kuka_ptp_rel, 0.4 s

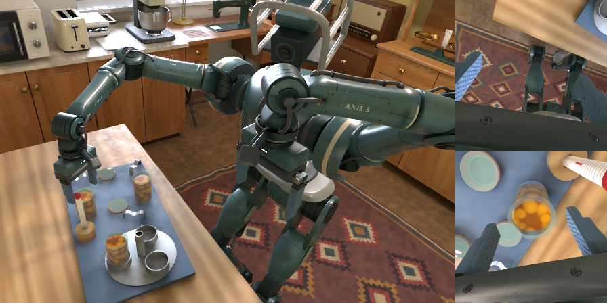R joints 106 39 -117 76 -73 78 -82, 552 -267 119, 0 0 -100, 91 42 0, 79. L joints -24 139 50 96 135 -97 40, 398 242 385, 0 0 -100, 0 -100 0, 110. Torso joints 340. Base. Camera 798 526 818, -58 -57 -58, -73 68 7

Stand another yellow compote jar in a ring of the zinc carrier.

R: PTP_REL {A1 -0.76, A2 -0.09, A3 -0.08, A4 -0.17, A5 -0.33, A6 -0.67, A7 -0.03}
